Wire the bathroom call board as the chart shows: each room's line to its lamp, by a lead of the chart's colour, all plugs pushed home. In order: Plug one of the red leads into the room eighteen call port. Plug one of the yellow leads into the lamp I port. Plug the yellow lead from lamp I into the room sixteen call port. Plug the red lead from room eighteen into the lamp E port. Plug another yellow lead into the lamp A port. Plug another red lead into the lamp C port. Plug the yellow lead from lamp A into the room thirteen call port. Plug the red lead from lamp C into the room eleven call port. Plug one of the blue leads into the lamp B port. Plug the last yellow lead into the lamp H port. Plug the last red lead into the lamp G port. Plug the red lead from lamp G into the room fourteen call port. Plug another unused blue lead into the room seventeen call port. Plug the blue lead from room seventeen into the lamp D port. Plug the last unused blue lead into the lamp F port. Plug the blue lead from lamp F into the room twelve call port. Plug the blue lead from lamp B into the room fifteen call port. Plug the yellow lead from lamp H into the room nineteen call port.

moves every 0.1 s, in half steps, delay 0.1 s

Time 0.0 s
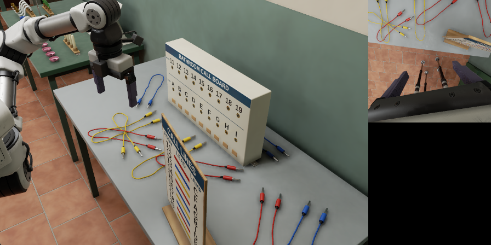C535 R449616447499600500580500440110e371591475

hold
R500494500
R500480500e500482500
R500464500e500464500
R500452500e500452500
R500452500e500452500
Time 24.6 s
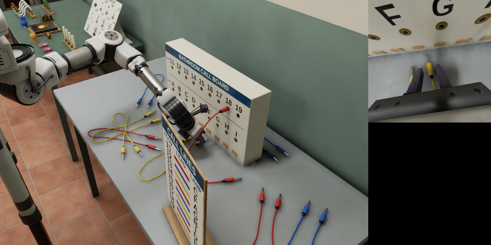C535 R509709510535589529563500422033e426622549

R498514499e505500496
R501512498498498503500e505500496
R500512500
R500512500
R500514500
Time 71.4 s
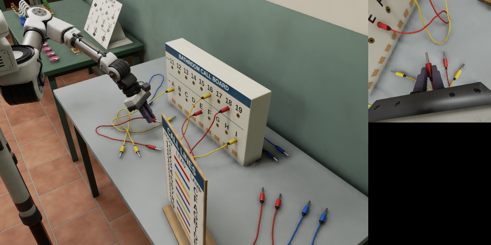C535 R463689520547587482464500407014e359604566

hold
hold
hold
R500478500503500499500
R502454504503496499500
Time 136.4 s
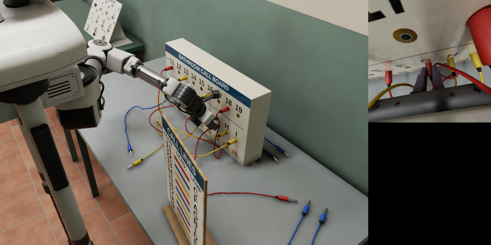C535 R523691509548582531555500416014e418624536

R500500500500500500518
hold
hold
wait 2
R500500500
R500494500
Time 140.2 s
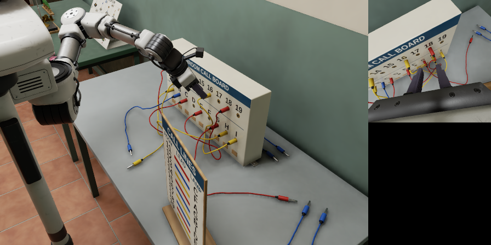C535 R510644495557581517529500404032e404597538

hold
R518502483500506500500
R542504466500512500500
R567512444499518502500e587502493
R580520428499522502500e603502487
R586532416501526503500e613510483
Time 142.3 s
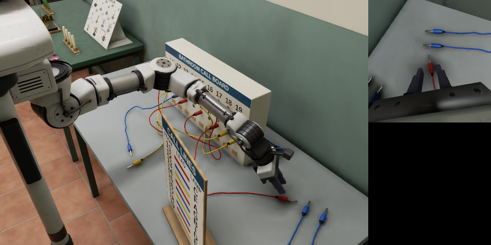C535 R574703438552584484471500404032e477632504

R507528497
hold
hold
hold
hold
R499508502498502499500
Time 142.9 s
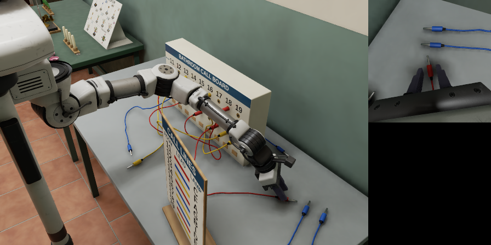C535 R575707438552584484471500404032e478634503

R498516503498502496500
R497524505
R499524502
R500520500e503504495
R500516500
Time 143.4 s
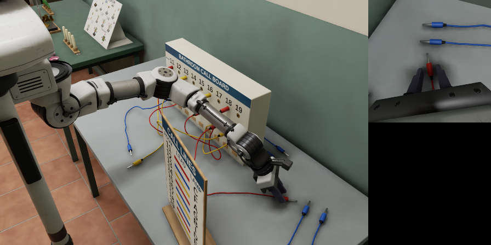C535 R574712438553583483470500405032e477637504

R500510500
hold
hold
R500502500500500500468
hold
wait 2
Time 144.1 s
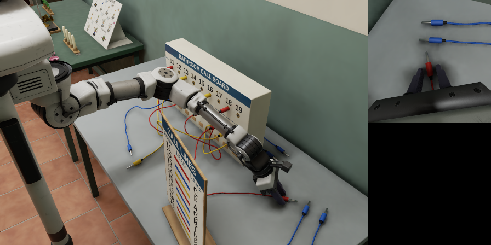C535 R574713439553583483470500405032e477638504

R502502501
hold
hold
hold
R496478502
R491452506
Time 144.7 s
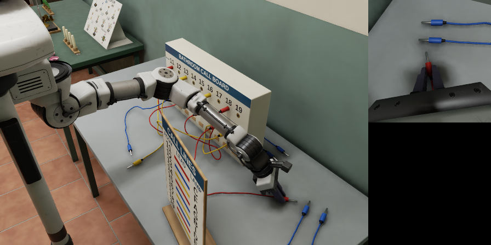C535 R574712438553583483470500405014e477637504

R479422513500496500500e485454529
R463408523500494500500e475442541
R448402535500490500500e461438551
R436408544500490500500e451442558
R429412548500488500500e441442559
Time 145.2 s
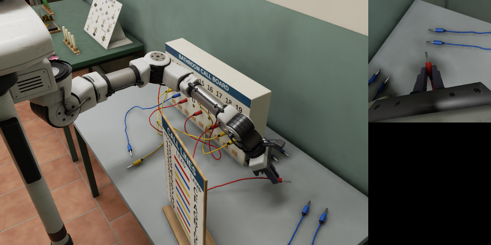C535 R564690445555583486476500403014e469624515

R425418550501486503500e436444556
R425416550501486503500e436444548
R424420552499486502500e431448545
R423418557500486500500e422444544
R424422559500484500500e417448540
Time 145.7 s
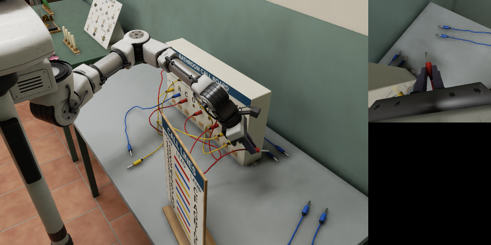C535 R545669458556583493487500401014e451610528

R423428564499482502500e413454535
R424432569499482502500e404458534
R421442577500480500500e398464530
R422450583500478500500e394470525
R425460589500476500500e389480521
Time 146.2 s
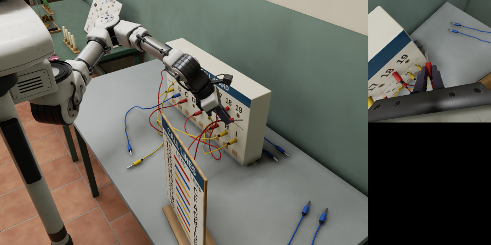C535 R526653476556583502504500400014e427600536

R426468595500476500500e385488516
R427476600500476500500e385494509
R429484602499476502500e386500505
R429494602499474502500e390506498
R430502603500474500500e396514493
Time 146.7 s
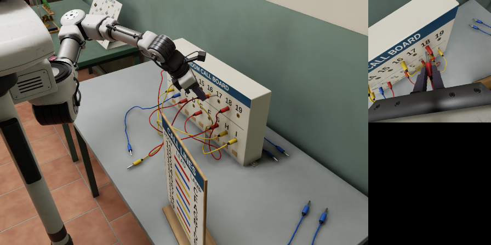C535 R509648498555583512522499403014e404599538

R432514604502474501500e400518490
R435524603502474501500e408520486
R440538599500474500500e422524483
R448546595500474500500
R464550582500478500500
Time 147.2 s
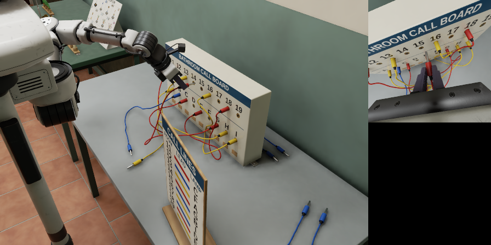C535 R492654526550583525546500411014e376605535

R483550568502482501500
R502540550502488501500
R514526533
R513512516500498500500
hold
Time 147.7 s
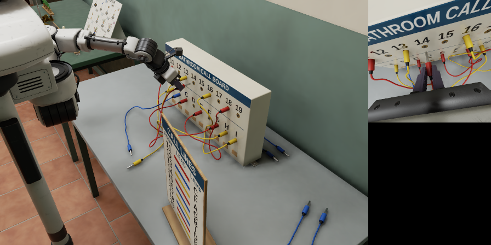C535 R492663537547583530554500416014e375611536

hold
hold
hold
hold
hold
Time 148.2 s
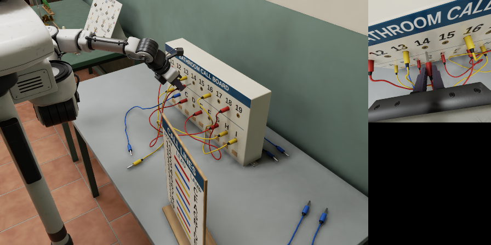C535 R492663537547583530554500416014e375611536

R507500504498500503500e511488502
R513500509496500507500
R518500512
R518500512
R518500512
R520498513500500500500
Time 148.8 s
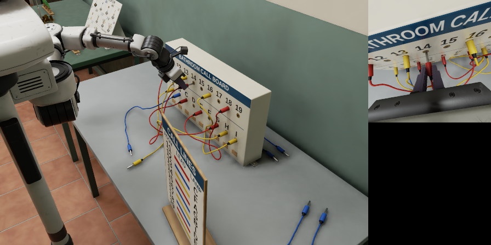C535 R495663539545585528554500416014e380609537

R521502512
R518500510
R519502511
R519500511
R520500513
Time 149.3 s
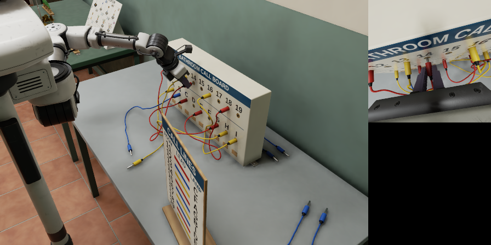C535 R498663542543586528554500416014e384610538

R523500516
R526500518e515498503
R529500517
R523498513
R518498510
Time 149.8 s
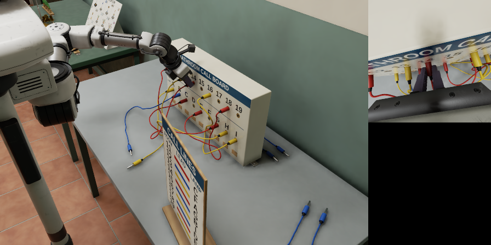C535 R500664543543586528554500416014e386609539

R512498508
R507498504
R505498503
hold
R506498502
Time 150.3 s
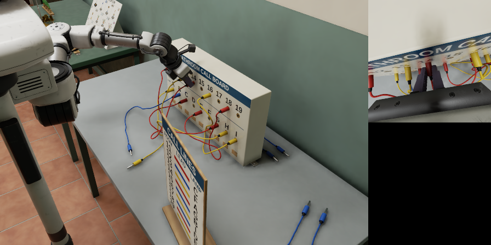C535 R500664543543586528554500416014e386610539

hold
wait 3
R500500500500500500500
hold
hold
hold
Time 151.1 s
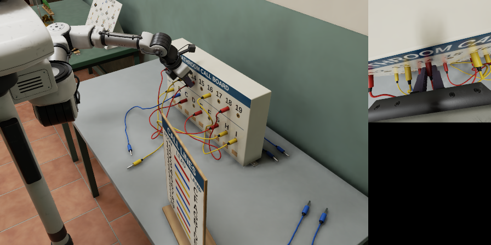C535 R500664543543586528554500416014e386610538

R500500500500500500518
hold
hold
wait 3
R500500500500500500515
R493488493501500498500
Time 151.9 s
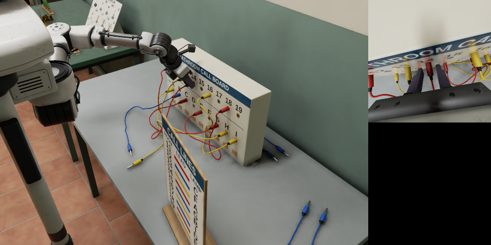C535 R500664543543586528554500416046e386610538

R483468482500500500500
R487446462
R502432441499502502500e511458495
R527434421500504500500e540452498
R551448411e568454503
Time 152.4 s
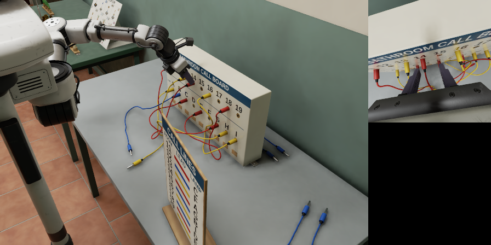C535 R500651532544586527553500415047e387602537

R565466404500504500500e593462502
R568482399e602466499
R566496395500504500500e604476496
R563504393499506497500e606482490
R560512393498506499500e607488485
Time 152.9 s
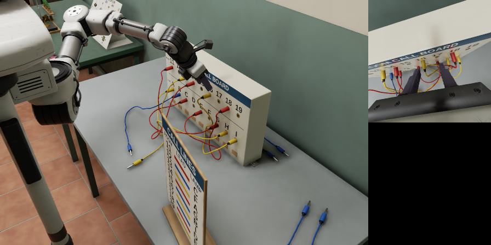C535 R515646509544586526551500414047e407595537

R560518393500506500500e611492479
R563524396e616498472
R565528397500504500500e616502465
R566532400498504499500e613508458
R566536402499506497500e607514452
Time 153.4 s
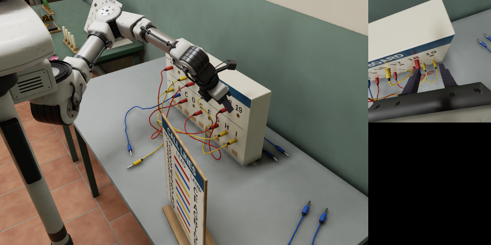C535 R532653481545586524547500412047e441594529

R570540407499506497500e604522447
R573544410e599526444
R576550413500504500500e595530439
R575554418501506498500e592540432
R577556422e582544432
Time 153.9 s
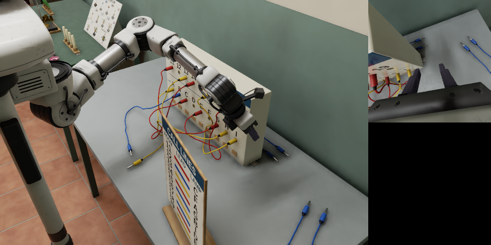C535 R551665458547585523543500410047e467601513

R578560425499504497500e574544430
R578562427498504499500e570548425
R577566429500504500500e563548422
R578568432499504497500e559554417
R578570432499504497500e550556415
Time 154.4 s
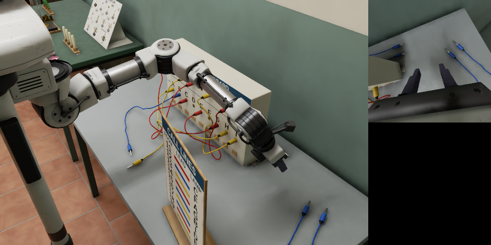C535 R568679441548585522541500409047e481610498

R574572437499504497500e545558412
R571578442e539558410
R560578454501502498500
R548574468499502497500
R533562484499502497500
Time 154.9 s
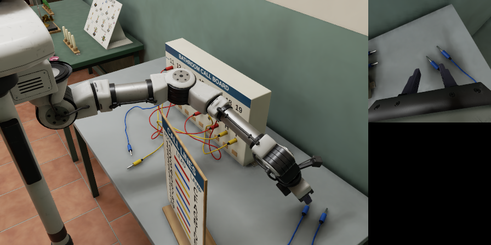C535 R586700426549585521539500408047e493627472

R519550496
R511530502
R503514502
hold
hold
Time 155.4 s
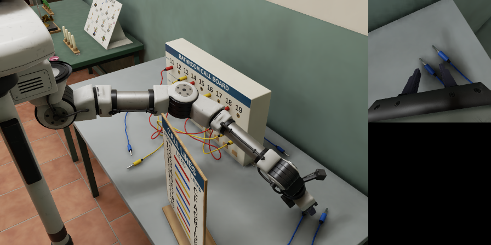C535 R589707425550584520538500408047e493632469

hold
R502500501500500500494
R503504502501498498500
R504508505
R504512505501498498500
R504510505501498498500
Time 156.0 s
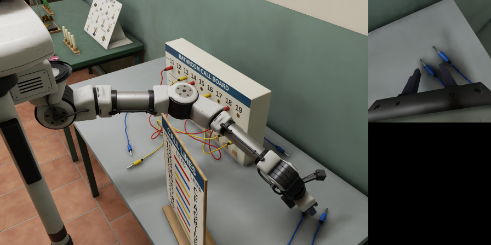C535 R590708426551584521539500408041e493633468

R503512502501496498500
R502512504e500500493
R501514503
R502510501
R499514497
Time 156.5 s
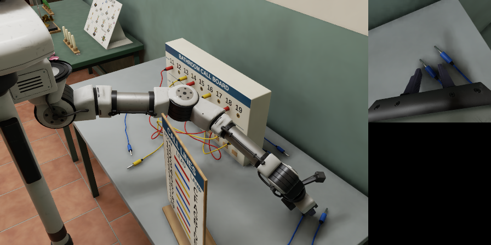C535 R590711427551583523541500409041e493634466

R500512500
R500512500
R500510500
R500512500
R500514500
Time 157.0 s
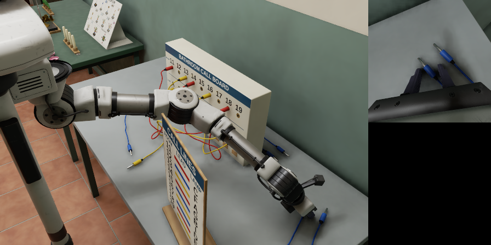C535 R590713427551583523541500409041e493636466

R500500500
hold
hold
hold
hold
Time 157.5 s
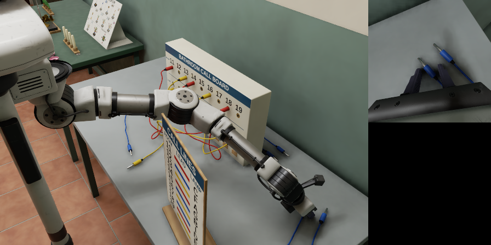C535 R590713427551583523541500409041e493636466

hold
R500500500500500500460
hold
hold
hold
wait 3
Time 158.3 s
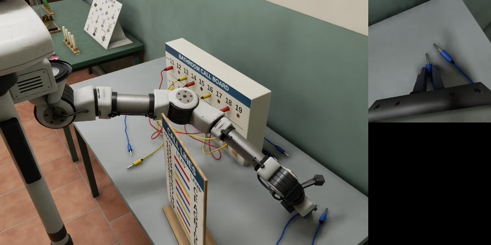C535 R590713427551583523541500409014e493636466

hold
R496480499
R492458497
R489432495
R486422495e498450525
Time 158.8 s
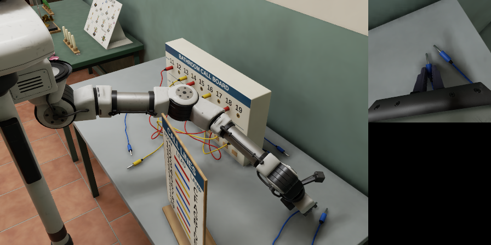C535 R589708426551583523541500409014e493634468

R485420494e498448521
R486428495e499454516
R489442495
R493458496
R497476498
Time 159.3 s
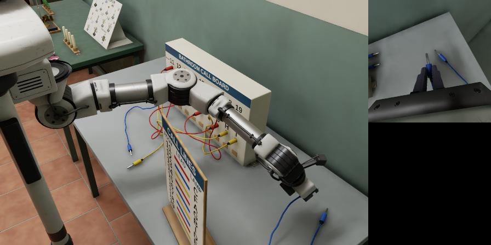C535 R586691425551583523541500409014e493623472

hold
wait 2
R500500500
R500496500
R498476503
R492454509
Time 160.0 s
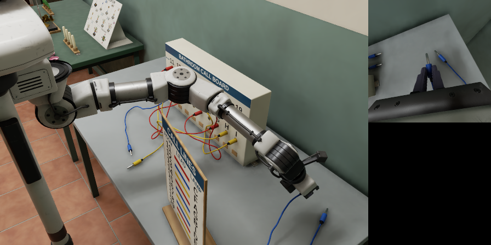C535 R586688425551583523541500409014e493621473

R474430521499500502500e485452540
R454418536
R431424555
R416438567e451450597
R409448574e443454599
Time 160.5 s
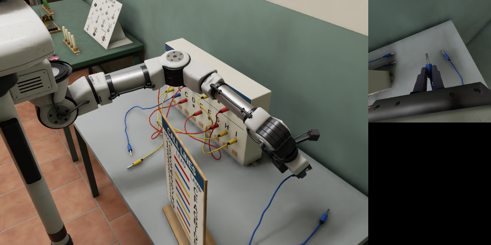C535 R575671433551583522541500409014e485609490

R406450574499498502500e436452592
R403456575501496503500e429456587
R402458574e425462582
R402462574502496501500e419468580
R399466574e411468575
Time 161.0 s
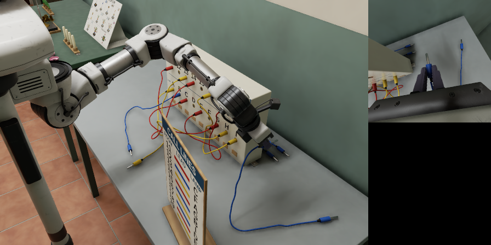C535 R551659451550583523542500409014e467598512

R401468578499496502500e403472572
R405468580499494502500e396476567
R412466588500494500500e388478562
R418468592502494501500e384488557
R426474602502492501500e379494551
